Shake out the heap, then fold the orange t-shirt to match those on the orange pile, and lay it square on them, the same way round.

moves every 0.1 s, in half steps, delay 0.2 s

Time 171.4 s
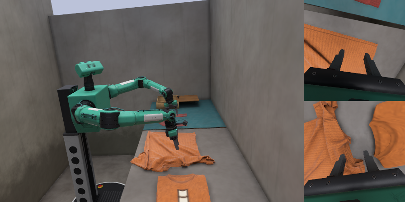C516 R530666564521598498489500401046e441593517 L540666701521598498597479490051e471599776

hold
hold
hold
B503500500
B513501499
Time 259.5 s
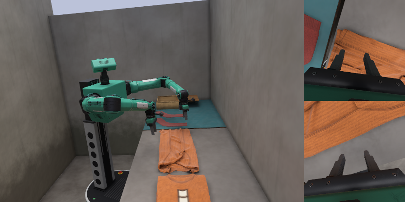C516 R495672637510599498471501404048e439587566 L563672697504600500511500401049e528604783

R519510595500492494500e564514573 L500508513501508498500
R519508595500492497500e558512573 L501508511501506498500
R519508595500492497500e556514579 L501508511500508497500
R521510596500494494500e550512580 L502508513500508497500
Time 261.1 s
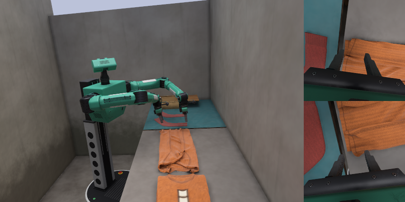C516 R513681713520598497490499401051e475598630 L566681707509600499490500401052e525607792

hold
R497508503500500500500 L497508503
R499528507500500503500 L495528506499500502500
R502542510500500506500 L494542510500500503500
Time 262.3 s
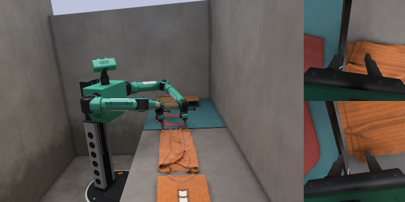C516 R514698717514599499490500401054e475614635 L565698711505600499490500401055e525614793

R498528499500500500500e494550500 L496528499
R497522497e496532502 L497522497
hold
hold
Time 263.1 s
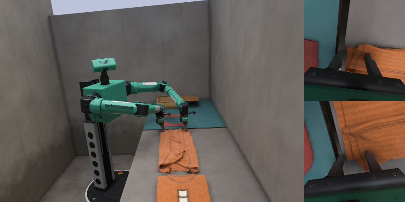C516 R514705717514599498490500401054e474622635 L565706711505600499490499401055e525618791

R497502497503500500493 L498502499503500500493
R498502496 L497502497
R498504496503500500490 L497502497500500500490
R497504495500500500500 L497502497500500500500
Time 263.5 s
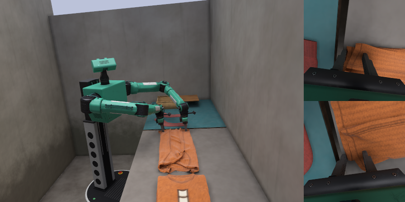C516 R514705716514599498490500401040e474622635 L565706711505600499490499401041e525618791

R495504496500500500496 L497502497503500500496
R497504495 L498502496
R497504495503500500491 L497502497500500500491
R497504495 L497502497
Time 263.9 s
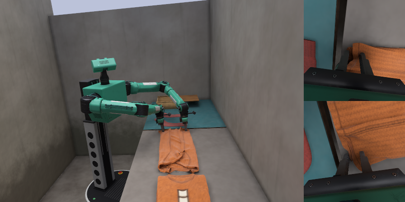C516 R514705716514599498490499401027e474622634 L565706710505600499490499401027e525618790

R498504496500500500495 L497502497500500500495
R497504495500500500500 L497502495
R497504495502500501493 L498502496503500500493
R498504493 L497502495
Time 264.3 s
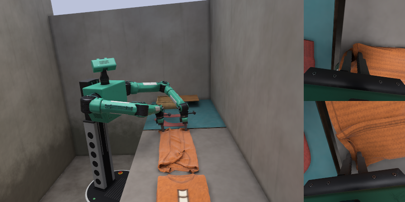C516 R514705715514599498490500401014e474622633 L565706709505600498490499401014e525618790

R498504493500500500494 L495504496500500500494
R498504493 L495504496
R498504493 L497504495
hold
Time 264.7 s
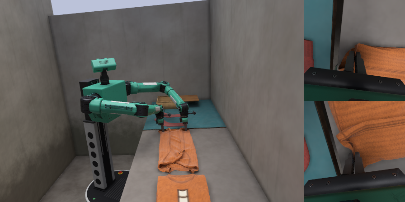C516 R514705714514599499490500400004e474622632 L565706708505600499490499401005e526618789

R497504495
hold
hold
hold
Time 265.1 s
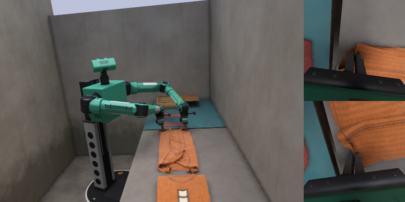C516 R514705713514599499490500400004e474622631 L565706708505600499490499401005e526618788

L496502499
R498496496 L497494497503500500500
R497484495503502500500 L497484497
R497474495 L498472496503498500500
R495468493503500500500 L497464495504498498500
R496464492 L498462493504500498500e507482485
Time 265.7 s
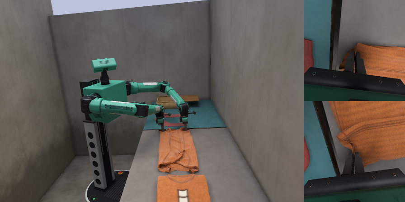C516 R514703713514599500489501401004e474622630 L565704707505600500490500401004e526618788

R498462490503500500500 L499460492e507482485
R498460490504500501500 L499456489504500501500e506482487
R498456487506500500500 L499454486506500500500e507482482
R496454483504500498500 L499452483506500500500
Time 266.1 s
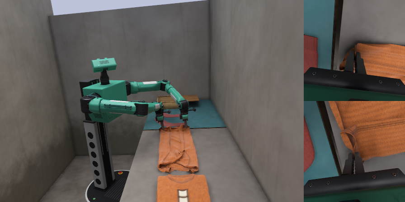C516 R514696711514599501490503401004e474618627 L565696706506600502490503401004e527613787

R496450480506500500500 L497450482506500500500
R497448479506500500500 L500446479506500500500
R497446476506500500500e493474465 L501444474507500498500
R495446472508500499500e491474461 L501446472508500499500
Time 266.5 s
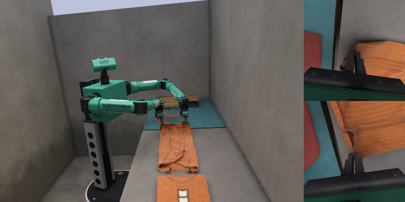C516 R513685707515599506490507401004e473613620 L565685702506600506490507401004e528609784

R496448468508500499500e488480456 L499448470508500499500
R497452466508500499500e486486454 L499450467508500499500
R497454466508500499500e485486456 L499454467508500499500e505490470
R494460466508500499500 L497460466508500499500e508480454
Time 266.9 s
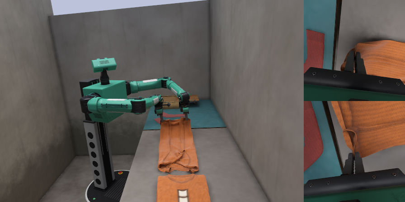C516 R513674701515598511490513401004e471607611 L566674696506599512490513401004e530604777

R496464465508500499500 L499464465510500498500e507476448
R496468465508500499500 L499464465510500498500e506476447
R496470465508500499500 L497470463508500499500e504484449
R496474468507500501500 L497472466507500498500
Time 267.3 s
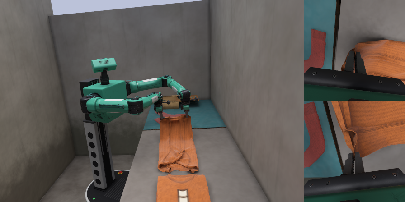C516 R513666694516597517490519402004e467604601 L566666689507598518490519402004e532600768

R497478469507502501500 L497476469507500498500
R496480473506500500500 L496480473506500500500
R497484476506500500500 L497484476506500500500
R497490485 L499490486
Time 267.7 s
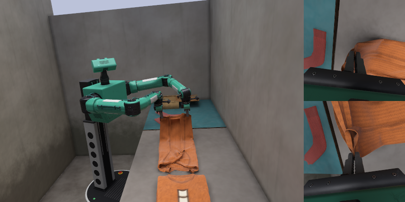C516 R513661688516596522490524403004e463604592 L566661682508597523490524403004e532596758

R497496495501500498500
hold
hold
hold
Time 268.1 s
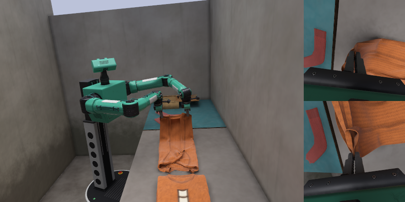C516 R512659684517596524490526404004e461604589 L566659679508596526490526404004e532595753

hold
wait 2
B501498500
L496496499 B504491500
B509481501
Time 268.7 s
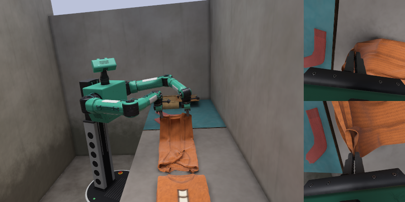C516 R512659684517596524490526404004e461604589 L566659679508596525490526404004e532595754

B513471501
B517462500
B520454500
B523448501
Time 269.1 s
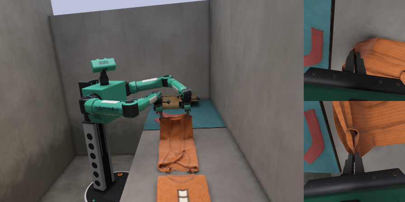C516 R512659677517596524490526404004e460604580 L566659671508596525491526404004e532595745

B525444501
B527441501
B527440501
B527441501
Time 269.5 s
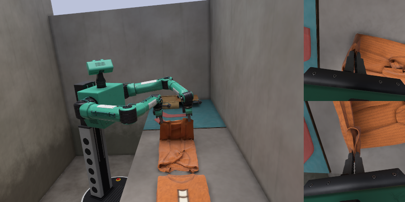C516 R511659652517596524490526404004e459604556 L564659647508596525491526404004e530595721

B526443501
B524447501
B521453501
B518460500
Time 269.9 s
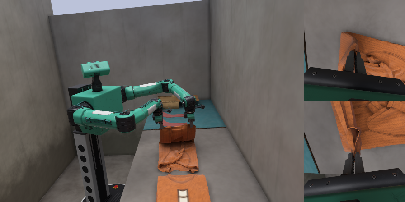C516 R510659624516596524491526404004e458604528 L563659619508596526491526404004e529595694

B514469500
B509478500
B505488500
hold
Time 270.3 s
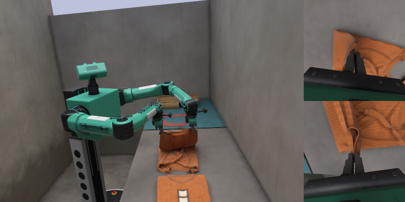C516 R509659606516596525491526404004e458604509 L562659601508596526491526404004e528595675

hold
hold
hold
hold
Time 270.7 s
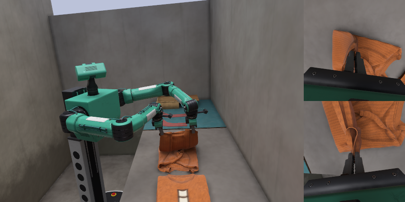C516 R508659602516596524491526404004e457604506 L562659597508596526491526404004e528595671

L497498497
hold
hold
hold
